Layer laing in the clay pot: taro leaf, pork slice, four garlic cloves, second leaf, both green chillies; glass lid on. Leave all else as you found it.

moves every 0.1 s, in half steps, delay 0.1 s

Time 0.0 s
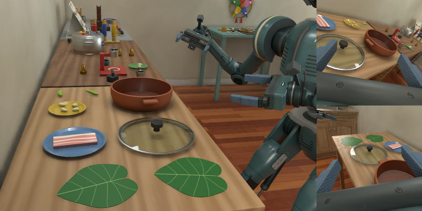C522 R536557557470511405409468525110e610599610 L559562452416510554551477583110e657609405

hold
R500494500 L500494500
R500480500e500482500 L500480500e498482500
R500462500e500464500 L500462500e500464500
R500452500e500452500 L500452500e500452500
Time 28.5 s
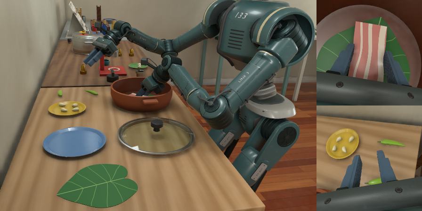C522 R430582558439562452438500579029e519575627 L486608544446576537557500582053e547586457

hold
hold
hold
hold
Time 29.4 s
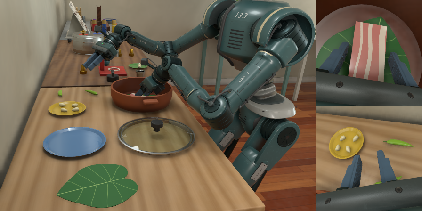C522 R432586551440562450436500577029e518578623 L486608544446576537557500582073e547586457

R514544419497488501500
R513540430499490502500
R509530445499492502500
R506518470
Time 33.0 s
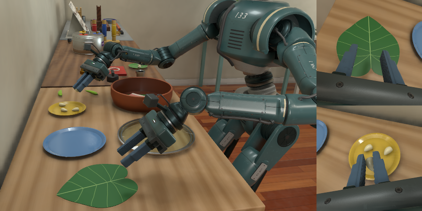C522 R428598521444560443428500570015e512580601 L480595406424562480474500597042e597559407

hold
R517484507503502499504
R537470515504502495500
R561472529507504494500
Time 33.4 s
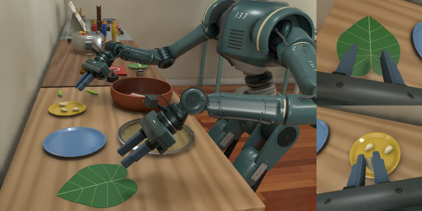C522 R430596521444561444429500570015e512580602 L480595406424562479474500597042e597559407

R581486540507504492500e527520545
R592498544508506490500
R595502543509506489500
R595504543511506489500
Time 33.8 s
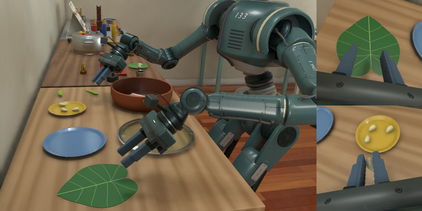C522 R447593529446567449432500573014e517583611 L480595406424562480474500597042e597559407

R594506545511506489500
R594506545509506489500
R591506541509504489500
R577504534507504492500
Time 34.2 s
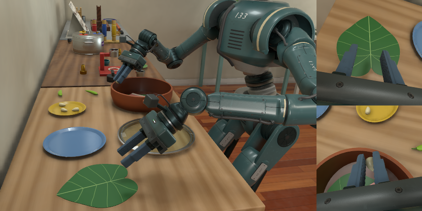C522 R466593538449574456435500576014e524585621 L480595406424562480474500597042e597559407

R557504525504502495500
R531504515
R511502505501500498500
R500500500
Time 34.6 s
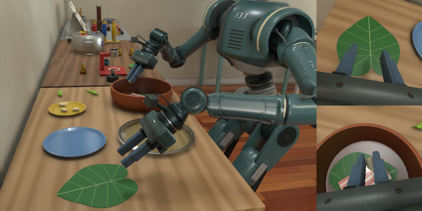C522 R476593543450576458436500577014e528586627 L480595406424562479474500597042e597559407

hold
R500502500
R500514500
R500528500
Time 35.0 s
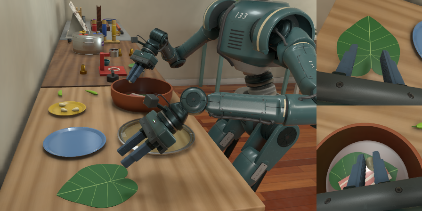C522 R476594542450576459436500577014e528586627 L480595406424562479474500597042e597559407

R502546501
R504556500
R503552499
R500540500
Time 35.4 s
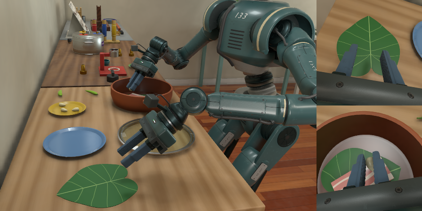C522 R477603542451576459436500577014e532588628 L480595406424562479474500597042e597559407

R500528500
R500520500
R500510500
R500504500500500500510
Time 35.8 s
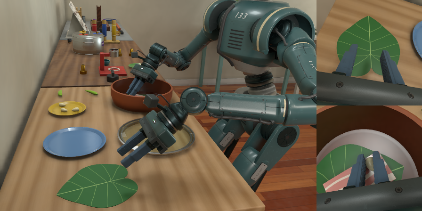C522 R477609543451576459436500577014e535589629 L480595406424562479474500597042e597559407

R500500500500500500507
hold
hold
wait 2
R500476500
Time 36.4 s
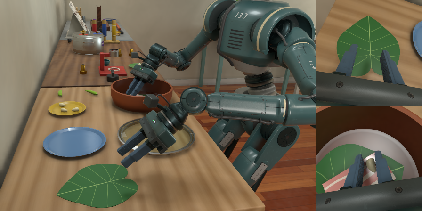C522 R477609543451576459436500577021e535589629 L480595406424562479474500597042e597559407

R497450497
R482434486497502503500
R461434473496504505506
R438448462495506507500
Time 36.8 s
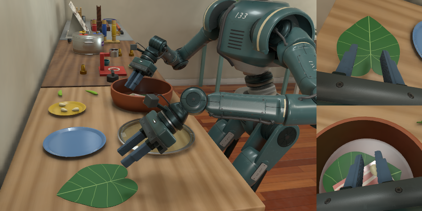C522 R474599541449575458436500577021e531588627 L480595406424562479474500597042e597559407

R423462449494506509500
R417478444492506510500
R414486441491506511500
R413498443492506510500
